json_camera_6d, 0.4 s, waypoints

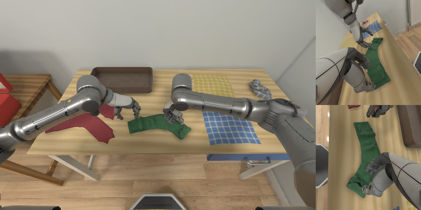R 96 88 682, 42 79 45, -67 -7 74, 42, tips 14 22 134, 25 80 135, 6 80 135, -12 81 131. L -144 57 655, -1 64 77, -96 22 -19, 52, tips 13 -17 134, 25 -85 136, 7 -85 135, -12 -85 131. Base. Head 0 50. Camera 1467, 0 -64 -77
{"right": {"position": [0.096, 0.088, 0.682], "rotation": [-0.611, 0.614, -0.501, -0.672, -0.066, 0.738], "gripper": 0.042, "thumb": [0.014, 0.022, 0.134], "index": [0.025, 0.080, 0.135], "middle": [0.006, 0.080, 0.135], "ring": [-0.012, 0.081, 0.131]}, "left": {"position": [-0.144, 0.057, 0.655], "rotation": [0.286, 0.737, -0.613, -0.958, 0.216, -0.188], "gripper": 0.052, "thumb": [0.013, -0.017, 0.134], "index": [0.025, -0.085, 0.136], "middle": [0.007, -0.085, 0.135], "ring": [-0.012, -0.085, 0.131]}, "base": [0.000, 0.000, 0.000], "head": [0.002, 0.874]}

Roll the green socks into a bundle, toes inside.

{"right": {"position": [0.120, 0.097, 0.666], "rotation": [-0.610, 0.609, -0.507, -0.789, -0.408, 0.459], "gripper": 0.045, "thumb": [0.014, 0.021, 0.134], "index": [0.025, 0.080, 0.135], "middle": [0.006, 0.081, 0.135], "ring": [-0.012, 0.081, 0.131]}, "left": {"position": [-0.143, 0.057, 0.655], "rotation": [0.286, 0.737, -0.612, -0.958, 0.215, -0.189], "gripper": 0.052, "thumb": [0.013, -0.016, 0.134], "index": [0.025, -0.084, 0.135], "middle": [0.006, -0.084, 0.135], "ring": [-0.012, -0.085, 0.132]}, "base": [0.000, 0.000, 0.000], "head": [0.002, 0.874]}
